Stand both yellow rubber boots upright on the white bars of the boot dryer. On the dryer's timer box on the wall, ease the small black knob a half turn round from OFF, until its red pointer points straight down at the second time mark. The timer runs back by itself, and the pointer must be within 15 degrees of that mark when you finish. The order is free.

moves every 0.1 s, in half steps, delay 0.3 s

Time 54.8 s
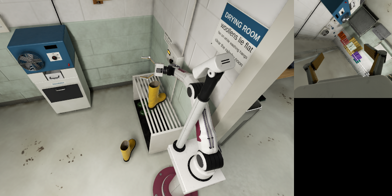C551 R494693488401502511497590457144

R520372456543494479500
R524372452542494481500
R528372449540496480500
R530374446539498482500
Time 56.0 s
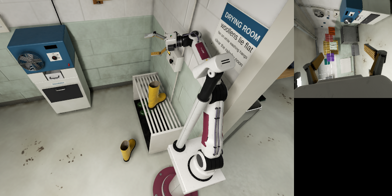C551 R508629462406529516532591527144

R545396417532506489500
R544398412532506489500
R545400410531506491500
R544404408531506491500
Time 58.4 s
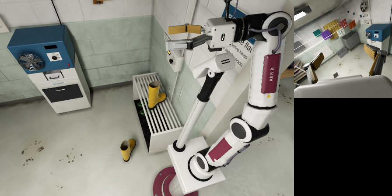C551 R515563358403522508513520597144

R470550419510478483500
R470554421510478483500
R465560427511480481500
R458564430513480482500
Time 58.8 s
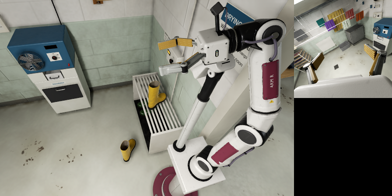C551 R509570343405531497502514599144

R448568436513480482500
R433574441511480481500
R418582446510480480500
R405588452508482479500
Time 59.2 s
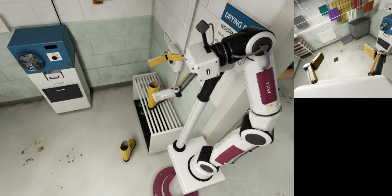C551 R502580330410542489491507599144

R401592459505484480500
R399594467504486481500
R398596471501488482500
R400596477500490484500
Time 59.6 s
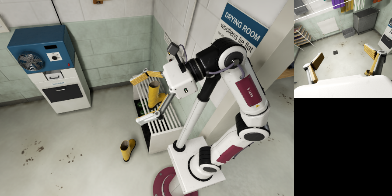C551 R488594321417553482481503598144

R401598482498492485500
R406598490498494485500
R411596493497496486500
R423588496498498487500
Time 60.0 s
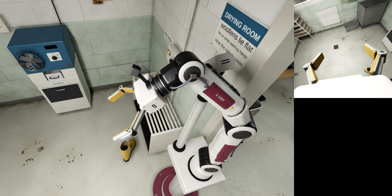C551 R471611316425562478475504597144

R436576498497498489500
R458550500
R477526500
R493508500
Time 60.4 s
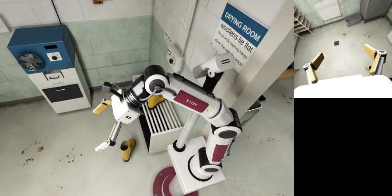C551 R456627315431568475473508596144

hold
hold
hold
R485520502499502497500
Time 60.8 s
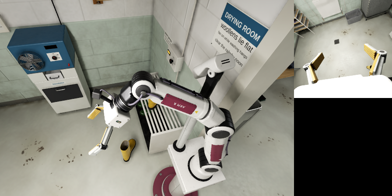C551 R452632315432569474472509596144

R466544505497502493500
R446570507496502491500
R437586511495502490500
R432600515496502488500
R429610520494502487500
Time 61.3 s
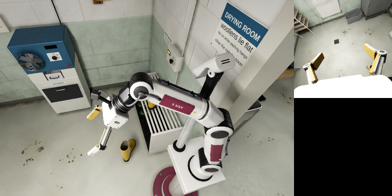C551 R448636316434570474474511596144

R430616523494504487500
R434618528493506489500
R439620531495508490500
R443622533495508490500
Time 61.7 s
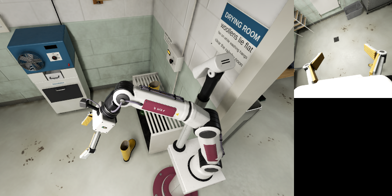C551 R437653318439574472476516596144

R448624536496510488500
R450624540497510489500
R457624544499510490500
R461626544498512492500
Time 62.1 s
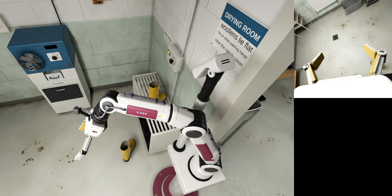C551 R426674324443577472481521596144

R467628548498512492500
R471628548500514493500
R476626551502514492500
R480626553502514492500
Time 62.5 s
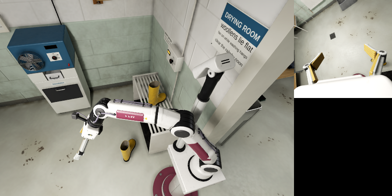C551 R418696331446580474488523597144

R483626555504514493500
R486626557504514493500
R493626559506514494500
R496626561505516496500
